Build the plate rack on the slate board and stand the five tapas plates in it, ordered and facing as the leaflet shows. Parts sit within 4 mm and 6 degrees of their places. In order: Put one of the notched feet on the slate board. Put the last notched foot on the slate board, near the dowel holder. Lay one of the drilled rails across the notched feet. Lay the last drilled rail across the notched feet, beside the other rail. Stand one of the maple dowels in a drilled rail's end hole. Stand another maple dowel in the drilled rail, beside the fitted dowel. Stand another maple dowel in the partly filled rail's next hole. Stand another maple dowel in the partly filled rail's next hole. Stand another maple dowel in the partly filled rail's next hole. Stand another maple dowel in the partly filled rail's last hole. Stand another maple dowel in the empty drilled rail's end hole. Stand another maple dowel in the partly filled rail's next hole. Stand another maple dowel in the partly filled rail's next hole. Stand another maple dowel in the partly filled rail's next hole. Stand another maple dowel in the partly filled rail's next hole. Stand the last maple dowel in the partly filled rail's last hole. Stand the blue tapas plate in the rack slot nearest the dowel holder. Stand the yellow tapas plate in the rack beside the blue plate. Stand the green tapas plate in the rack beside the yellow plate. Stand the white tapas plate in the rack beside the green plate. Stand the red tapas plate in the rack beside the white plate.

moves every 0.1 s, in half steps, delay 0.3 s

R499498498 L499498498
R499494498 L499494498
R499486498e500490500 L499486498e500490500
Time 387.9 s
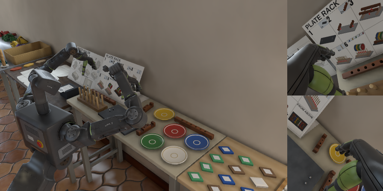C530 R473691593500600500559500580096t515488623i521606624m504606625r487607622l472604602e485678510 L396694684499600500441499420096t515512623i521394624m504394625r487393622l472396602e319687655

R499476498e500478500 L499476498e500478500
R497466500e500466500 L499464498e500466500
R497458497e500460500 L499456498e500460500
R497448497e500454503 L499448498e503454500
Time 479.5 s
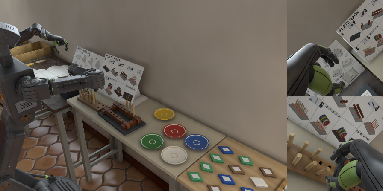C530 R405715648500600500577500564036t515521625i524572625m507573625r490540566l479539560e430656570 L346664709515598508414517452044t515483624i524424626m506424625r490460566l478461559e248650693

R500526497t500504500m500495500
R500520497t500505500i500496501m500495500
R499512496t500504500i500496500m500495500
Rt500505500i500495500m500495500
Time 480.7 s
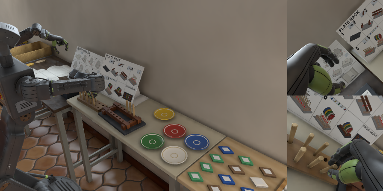C530 R405725648500600500577500564005t515536625i525556626m506556626r490540566l479539560e430661570 L346664709515598508414517452044t515483624i524424626m506424625r490460566l478461559e248650692

R500496497t501508498r500500497l501500497
Rt500506498i499497499r500500497l501501498
R499492498l500501498
R499476498m500496499r500501498
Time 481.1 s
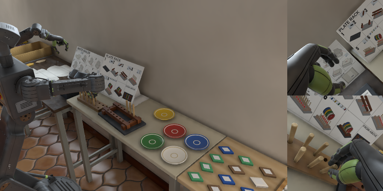C530 R405725648500600500577500564004t516538625i524556626m507556626r490540564l479539557e430661570 L346664709515598508414517452044t515483624i524424626m506424625r490460566l478461559e248650692

R502458496t500506499i500498499
R515444487
R533436480
R557442469
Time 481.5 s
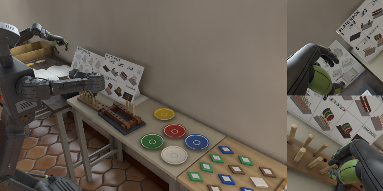C530 R405723648500600500577500564004t516537625i524556626m507556626r490540561l478540555e430660570 L346664709515598508414517452044t515483624i524424626m506424625r490460566l478461559e248650692

R573452460
R581460457
R584464457
R587472457
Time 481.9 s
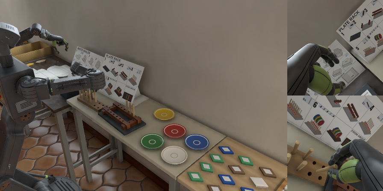C530 R412711644500600500577500564004t516537625i524557625m507556626r490541561l478540555e433653562 L346664709515598508414517452044t515483624i524424626m506424625r490460566l478461559e248650692

R588480456
R588488456
R588496456t499506498m499495498
R590506455
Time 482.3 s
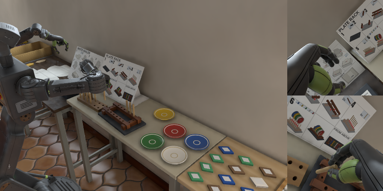C530 R431704635499600500577501564004t516537625i524557625m507556626r490541561l478540555e435650545 L346664709515598508414517452044t515483624i524424626m506424625r490460566l478461559e248650692

R584514457
R564524465
R541530477
R520520489
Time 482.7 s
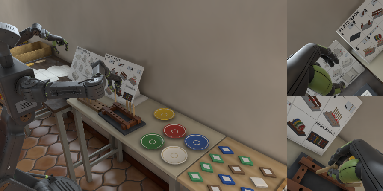C530 R450703626499600500577501564004t516537625i524556625m506556626r490541561l478540555e435651532 L346664709515598508414517452044t515483624i524424626m506424625r490460566l478461559e248650692

hold
hold
hold
hold
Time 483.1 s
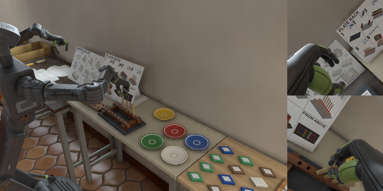C530 R460709620499600500577501564004t516537625i524556625m506556626r490541561l478540555e434654527 L347664709515598508414517452044t515483624i524424626m506424625r490460566l478461559e248650692

hold
R503506497
R509514498499500498500
R507518496
R502514499e500498503 Le500500500
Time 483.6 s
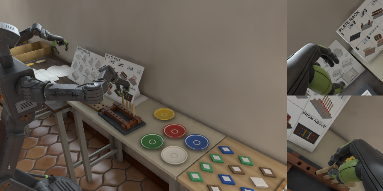C530 R460709620500600500577501564004t516537625i524556625m506556626r490541561l478540555e434654527 L346664709515598508414517452044t515483624i524424626m506424625r490460566l478461559e248650692

R499514498
R499514498
R497516497
R499518498
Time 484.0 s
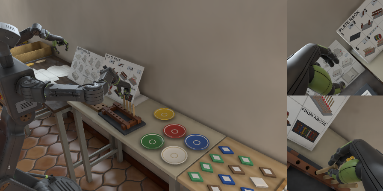C530 R462712620500600499577501564004t516537625i524556625m506556626r490541561l478540555e435654528 L347664709515598508414517452044t515483624i524424626m506424625r490460566l478461559e248650692

R499518498
R499516498
R499508498
R499502498
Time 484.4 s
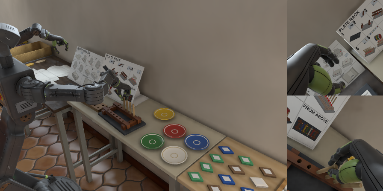C530 R462716620500600499577500564004t516537625i524556625m506556626r490541561l478540555e435655528 L346664709515598508414517452044t515483624i524424626m506424625r490460566l478461559e248650692

hold
hold
R500500497t499504499i499499500m500497498
Rt500501500i500499500m500499500
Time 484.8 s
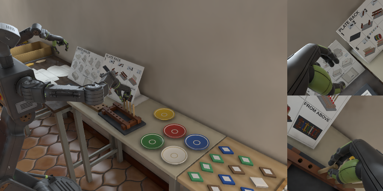C530 R462718620500600499577500564003t516537625i524556625m506555626r490541561l478540555e435656529 L346664709515598508414517452044t515483624i524424626m506424625r490460566l478461559e248650692

Rt500499500i500501500m500501500
Rt500497500i500503500m500503500
R497498497t500495500i500506500m500505500
R497494497t500484499i500517499m500518499r500500502l500500502
R499476498t500486499i500513500m500515500
R494456502t499491499r500500503
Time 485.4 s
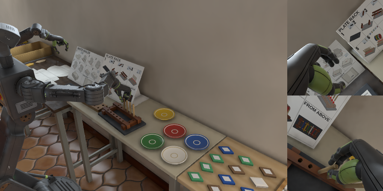C530 R462719620500600499577501564008t516535625i524559625m506557626r490541561l478540555e435656529 L347664709515598508414517452044t515483624i524424626m506424625r490460566l478461559e248650692

R473448517500506500500m500502500l500500502
R448450535500510500500r500500502
R428462551500514500500r500500502
R416474559500518500500
